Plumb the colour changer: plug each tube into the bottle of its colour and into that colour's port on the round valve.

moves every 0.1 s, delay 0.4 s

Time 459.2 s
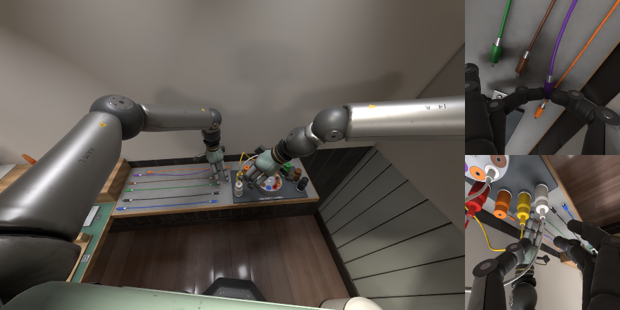C546 R515614339453585524455500410030t500475645i523541647m500523647r477541647e612524290 L478656376502600500456501590004t500518630i523412641m500497633r477414641e432548325

R502487498500501500500 L499437497503505479500r500503501e459487479
R497489502500503500500 L501438497504505479500r500505502e464492479
R493491506500507500500 L501439497504505479500r500506503
R489491509500510500500 L501439497504504480500
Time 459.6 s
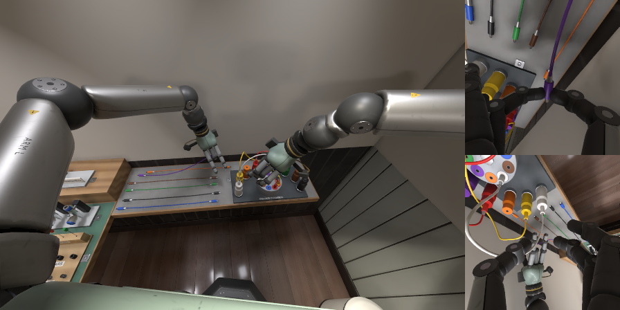C546 R522604336452585524455500411030t500475645i523541647m500523647r477541647e619521282 L478631376528596503463508593004t500518630i523413641m500497633r477416643e410537319

R486492510500511500500 L501444497504504480500
R483492512500513500500 L500448497505504480500
R482494514500514500500 L499454497505503481500
R480494515500514500500 L499459497505503482500
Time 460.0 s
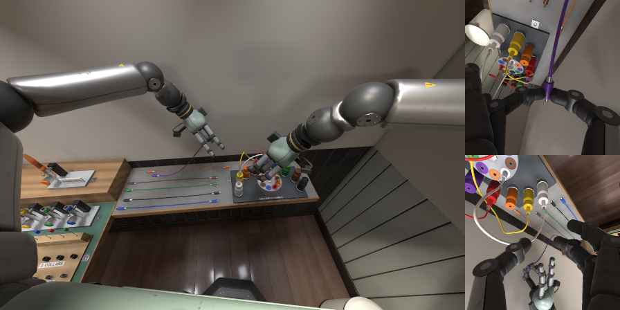C546 R521599337454585526451500413030t500475645i523541647m500523647r477541647e618518281 L479604376557582505473513596004t500518630i523413641m500497633r477420644e392533309

R479495515500513499500e467488518 L500464497505503482500
R478496515500512499500e465489517 L499469497505502482500
R477496514501510500500e467493516 L495478497504502483500
R476498514501508500500 L488485497505502484500
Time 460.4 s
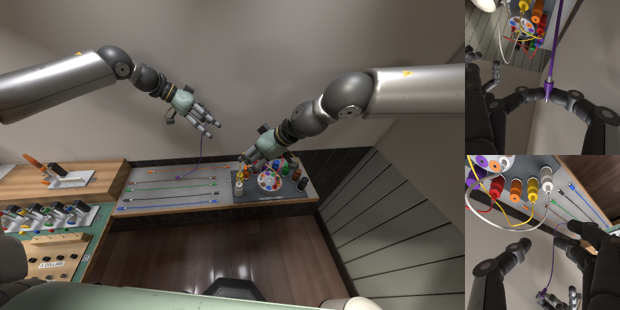C546 R514596343459585534435500424030t500475645i523541647m500523647r477541647e610514288 L479581375578562507482512598004t500518630i523413641m500497633r477423645e382536301

R473502513500505500500 L470491497505501485500
R469506513500503500500 L452495495505501485500
R463511513501502500500 L445496494504501486500
R459514513501502500500e455509518 L449494495504501487500
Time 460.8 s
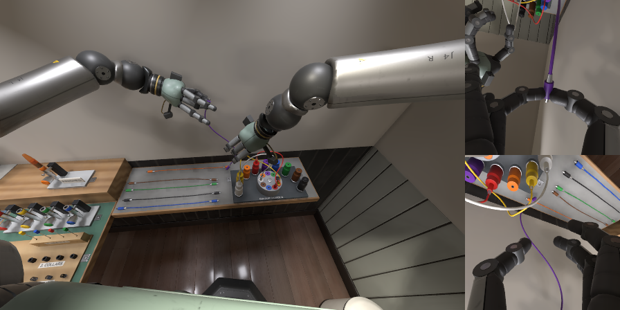C546 R506594350466585540424500436030t500475645i523541647m500523647r477541647e595509295 L479567374591542508487509599004t500518630i523413641m500497633r477423645e375542296

R459518511500502500500e454511516 L463487496504500489500
R462519509500502501500e457515514 L476481497503500490500
R467521507 L486475497502500492500
R471521505 L492471497502500495500
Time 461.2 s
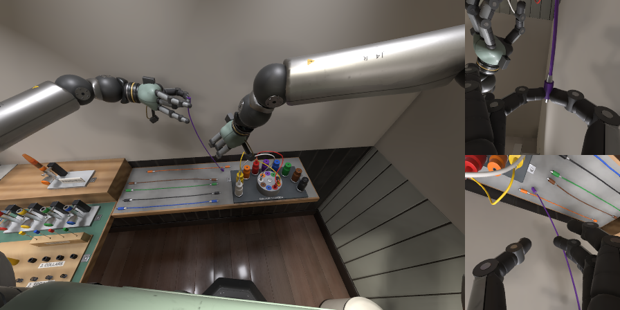C546 R491597357469585543419500441030t500475645i523541647m500523647r477541647e580511302 L460564373598518509490504599004t500518630i523413641m500497633r477423645e367551285

R473523502 L499469498
R475525501501500500500 L504469498500501499500
R477526500 L509469499
R479525500 L511471499
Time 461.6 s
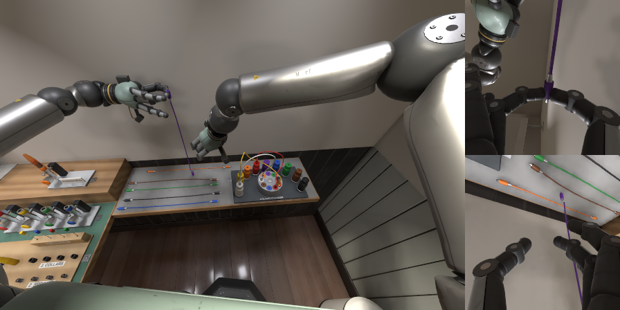C546 R474606362470585543417500444030t500475645i523541647m500523647r477541647e562517308 L447556372600502509491501600004t500518630i523413641m500497633r477423645e364554279

R486519500e480514501 L509476499
R492512499 L507483498e502492504
R496505499 L505490498e501494503
L503495498501499500500
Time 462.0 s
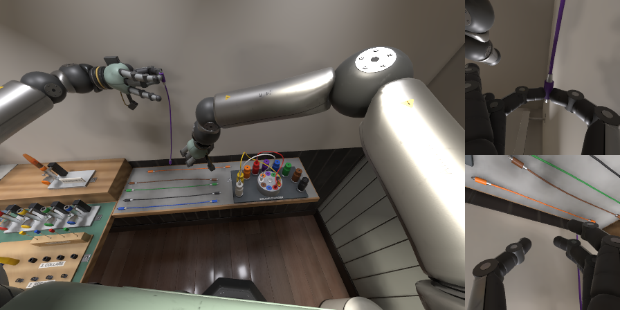C546 R462617363470585543417500444030t500475645i523541647m500523647r477541647e550526311 L448543372600500509491500600004t500518630i523413641m500497633r477423645e365552280

hold
hold
hold
hold
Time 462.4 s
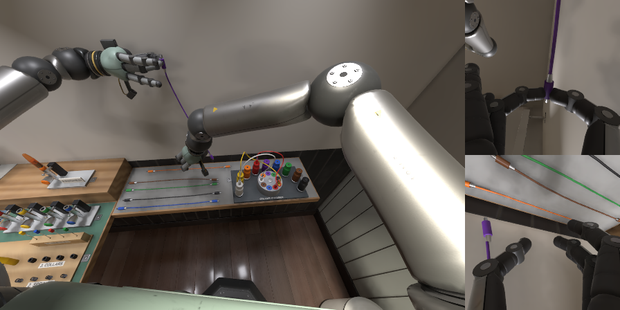C546 R457623363470585544417500444030t500475645i523541647m500523647r477541647e544529311 L450535372600500509491500600004t500518630i523413641m500497633r477423645e365549281

R502498498
R503498498
hold
hold
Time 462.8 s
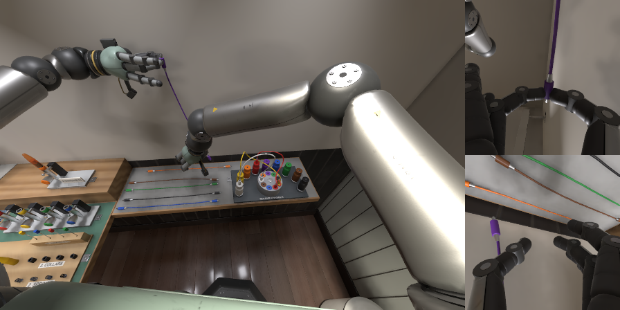C546 R457623363470585544417500444030t500475645i523541647m500523647r477541647e544529311 L450535372600500509491500600004t500518630i523413641m500497633r477423645e365549281

hold
hold
hold
hold
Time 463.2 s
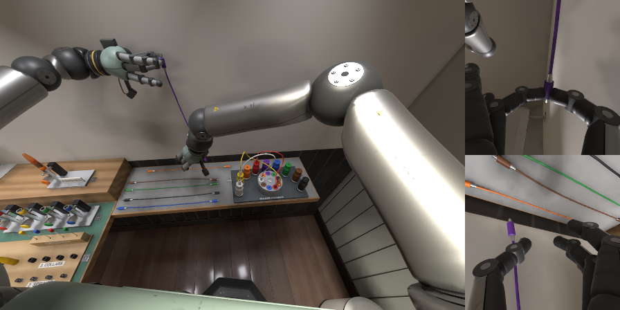C546 R457623363470585544417500444030t500475645i523541647m500523647r477541647e544529311 L450535372600500509491500600004t500518630i523413641m500497633r477423645e365549281

hold
hold
hold
hold
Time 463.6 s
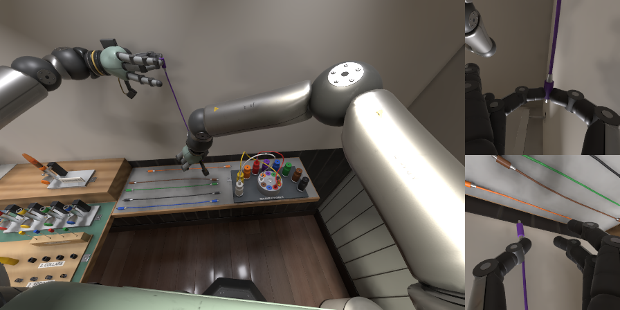C546 R457623363470585544417500444030t500475645i523541647m500523647r477541647e544529311 L450535372600500509491500600004t500518630i523413641m500497633r477423645e365549281

hold
hold
hold
hold
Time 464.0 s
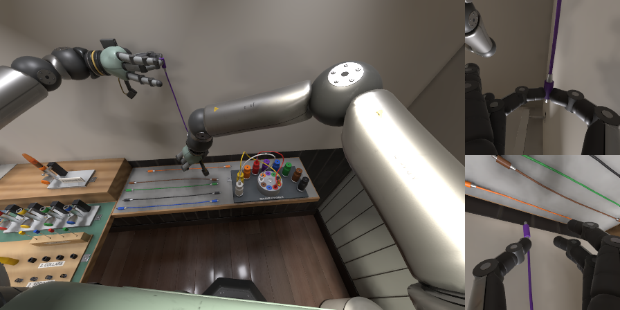C546 R457623363470585544417500444030t500475645i523541647m500523647r477541647e544529311 L450535372600500509491500600004t500518630i523413641m500497633r477423645e365549281

hold
hold
hold
hold
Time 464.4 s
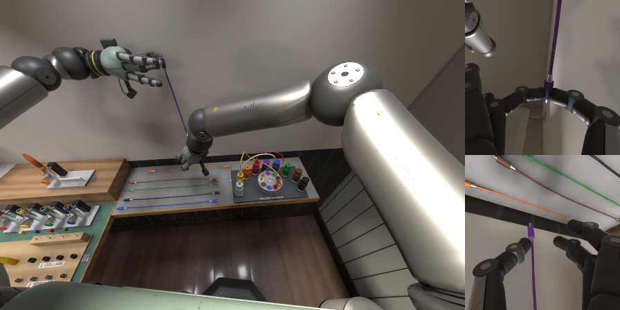C546 R457623363470585544417500444030t500475645i523541647m500523647r477541647e544529311 L450535372600500509491500600004t500518630i523413641m500497633r477423645e365549281

hold
hold
hold
hold
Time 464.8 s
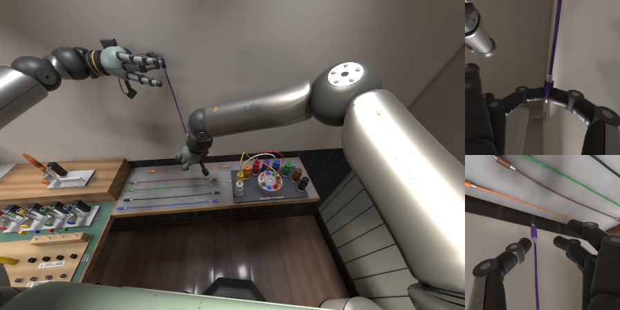C546 R457623363470585544417500444030t500475645i523541647m500523647r477541647e544529311 L450535372600500509491500600004t500518630i523413641m500497633r477423645e365549281

hold
hold
hold
hold
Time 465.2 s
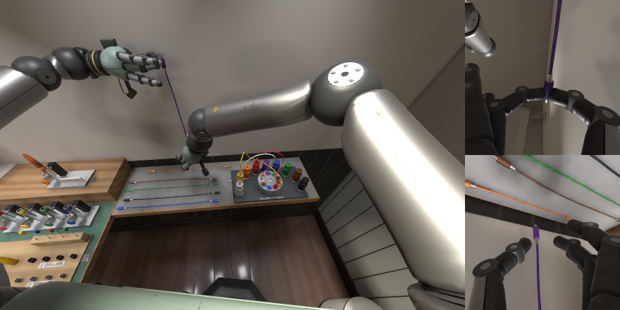C546 R457623363470585544417500444030t500475645i523541647m500523647r477541647e544529311 L450535372600500509491500600004t500518630i523413641m500497633r477423645e365549281

hold
hold
hold
hold
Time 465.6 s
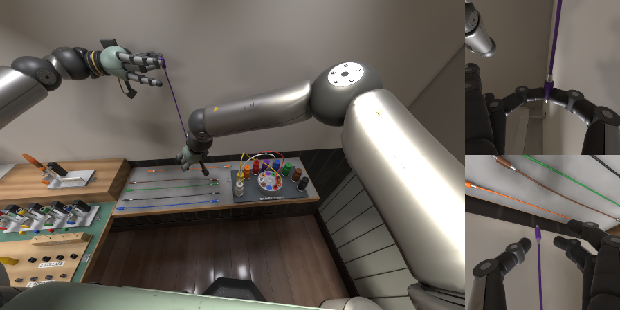C546 R457623363470585544417500444030t500475645i523541647m500523647r477541647e544529311 L450535372600500509491500600004t500518630i523413641m500497633r477423645e365549281

hold
hold
hold
hold
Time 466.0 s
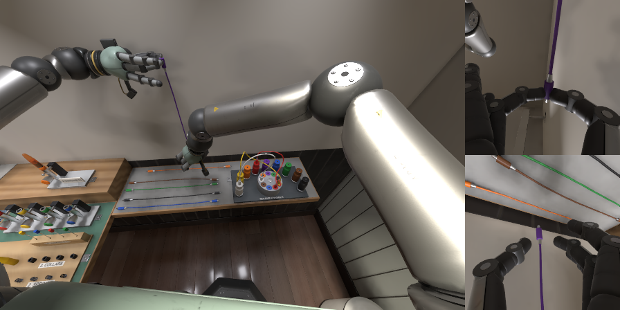C546 R457623363470585544417500444030t500475645i523541647m500523647r477541647e544529311 L450535372600500509491500600004t500518630i523413641m500497633r477423645e365549281

hold
hold
R498503505500500499500
R494506511499500498500
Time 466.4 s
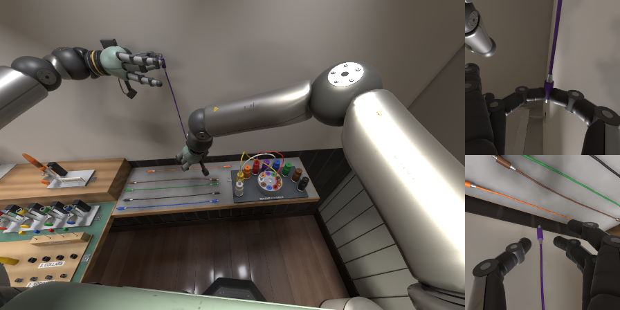C546 R457623363470585544417500444030t500475645i523541647m500523647r477541647e544529311 L450535372600500509491500600004t500518630i523413641m500497633r477423645e365549281

R492508515499500497500
R491509516e479518500
R492508513500500498500e484521500
R495506511e486519500
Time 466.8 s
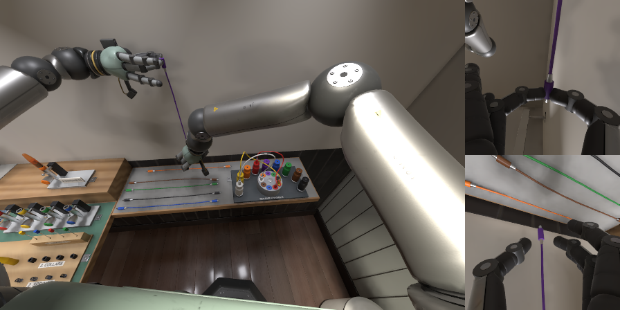C546 R457624364471585544417500444030t500475645i523541647m500523647r477541647e543530312 L450535372600500509491500600004t500518630i523413641m500497633r477423645e365549281

R497504507e490512499 L502499498
R499502503500500500500e492510500
R500500500e496507500
hold
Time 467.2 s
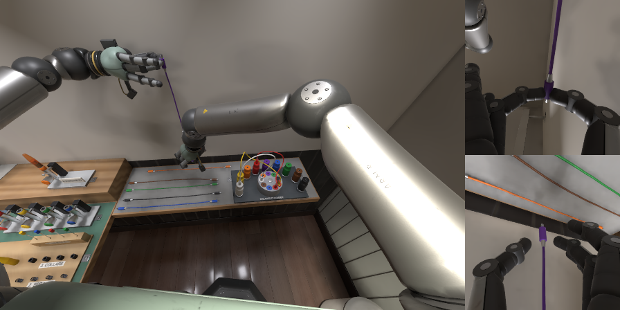C546 R453628371474587542417503444030t500475645i523541647m500523647r477541647e536537311 L450535372600500509491500600004t500518630i523413641m500497633r477423645e365549281

hold
hold
hold
hold
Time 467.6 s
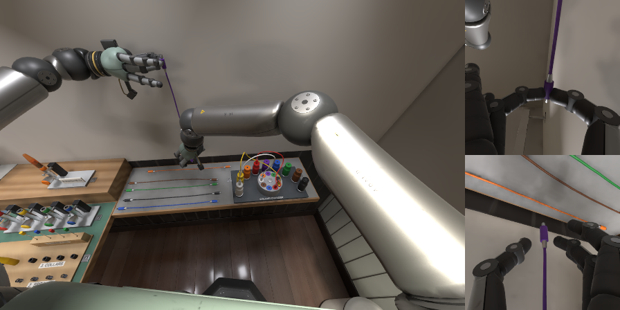C546 R452630373475587542417503444030t500475645i523541647m500523647r477541647e533541311 L450536372600500509491500600004t500518630i523413641m500497633r477423645e365549281

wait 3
R500498498
R498498498500500501500
hold
R501499498
hold
hold
Rt500509500i500493500m500492500
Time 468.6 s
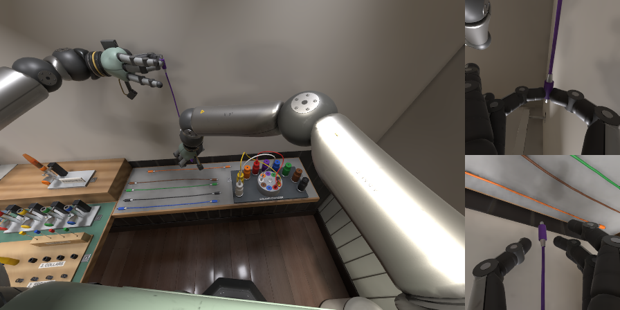C546 R451630373474587542417502444030t500475645i523541647m500523647r477541647e533541311 L450536372600500509491500600004t500518630i523413641m500497633r477423645e365549281

Rt500515500m500490500
Rm500490500
Rm500489499
hold
Rt500504499m500490497
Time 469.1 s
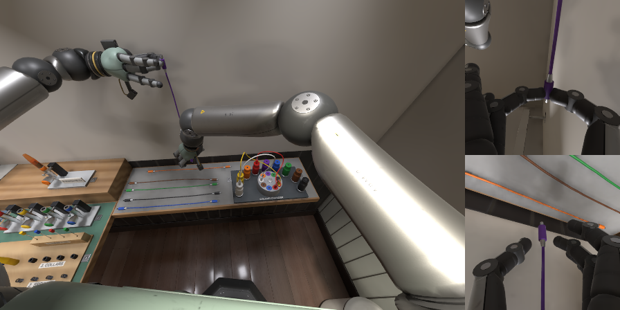C546 R451630373474587542417502444027t500477645i523540647m500522647r477541647e534541311 L450536372600500509491500600004t500518630i523413641m500497633r477423645e365549281

Rt500506498m500488496
Rt500508498
Rt500509497
Rt500511496
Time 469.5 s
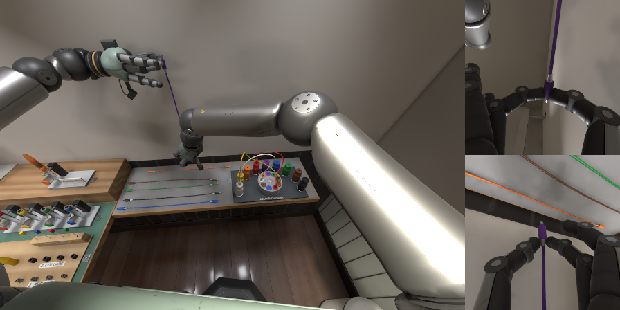C546 R451630373474587542417502444006t500488646i523535647m500512647r477541647e534541311 L450536372600500509491500600004t500518630i523413641m500497633r477423645e365549281

Rt500511495
hold
hold
hold
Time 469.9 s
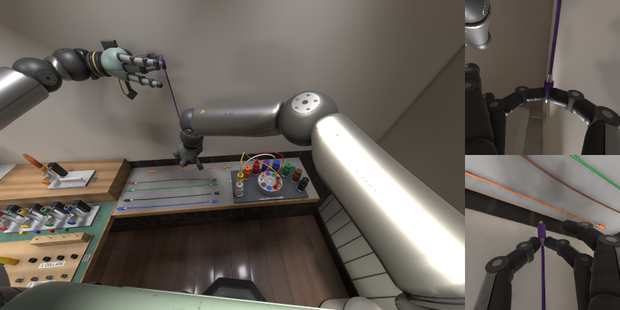C546 R451630373474587542417502444003t500489646i523534647m500510647r477541647e534541311 L450536372600500509491500600004t500518630i523413641m500497633r477423645e365549281

hold
hold
R509490498 L504498497491500502500
R518480497500500501500 L506498495481499505500
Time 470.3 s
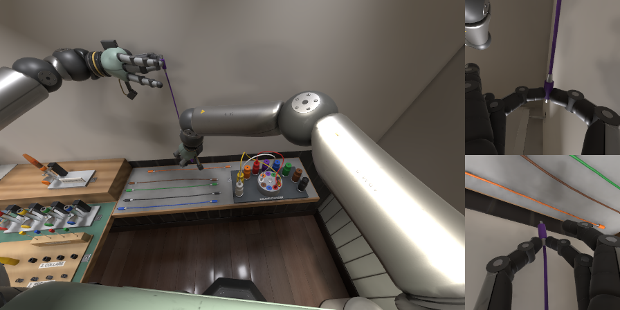C546 R451630373474587542417502444002t500491645i523534647m500511648r477541647e534541311 L450536372600500509491500600004t500518630i523413641m500497633r477423645e365549281

R529469497500499501500 L509498493475498506500
R535462496500499501500 L511498492471497507500
R538459496 L511497492466495508500
R539461495499499501500 L511498491463493509500
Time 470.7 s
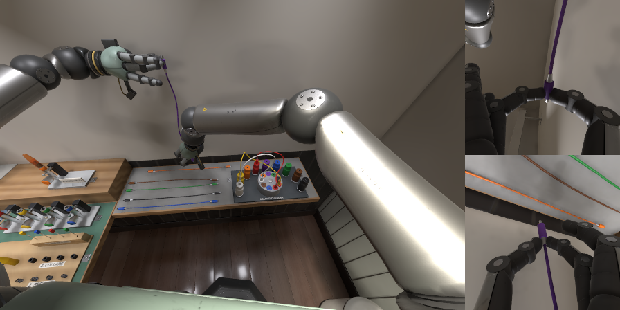C546 R453627373474587542417502444001t500492644i523534647m500511648r477541647e536539311 L451536372600503509490509599004t500518630i523413641m500497633r477423645e366549281

R542465495499499501500e542477493 L511499491460490510500
R545469495499499501500e544479490 L512500490457487511500
R549475494499499502500e548485489 L514508489456484511500
R553480494499499502500 L515518489456481510500
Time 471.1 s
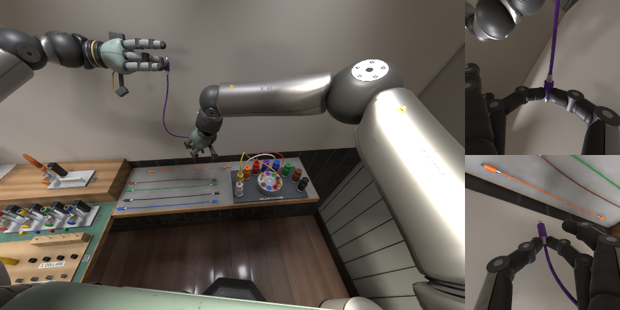C546 R466613372472586542418501443001t500492644i523534647m500511648r477541647e552529312 L454535370598515510484546587004t500518630i523413641m500497633r477423645e366544282

R554488494499498502500 L515528490456478510500
R554494493 L515534490457476509500
R554497493499498501500 L515538490459474507500e506502508
R554499494499498502500e545504478 L515541489461472506500
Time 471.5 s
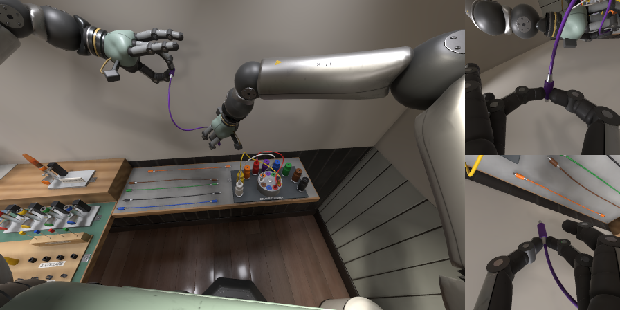C546 R488599370469586541419499441001t500492644i523534647m500511648r477541647e573520308 L460539366591539512459586531004t500518630i523413641m500497633r477423645e369538286

R555500493499499502500 L515545488463471505500
R555500493499499502500 L515548489465471505500
R554506493499498502500 L515549490468471504500
R548515494 L514549491471472503500
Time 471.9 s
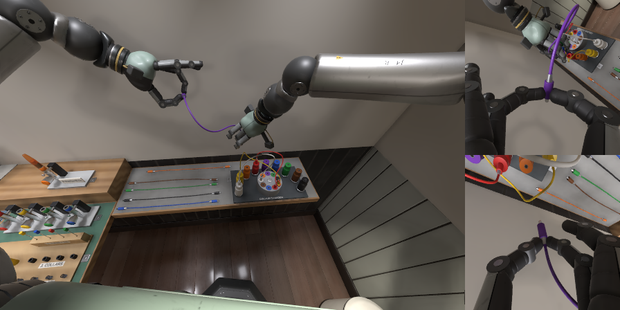C546 R511597367466586539421496439001t500492644i523534647m500511648r477541647e595520300 L465554362581558512451577459004t500518630i523413641m500497633r477423645e371538289

R533529496499499501500e520517488 L513549491475475501500
R519542497e510520498 L512548491478477499500
R507547498e503523505 L510546491482480497500
R501546499e499522508 L508544492486484495500e498520497
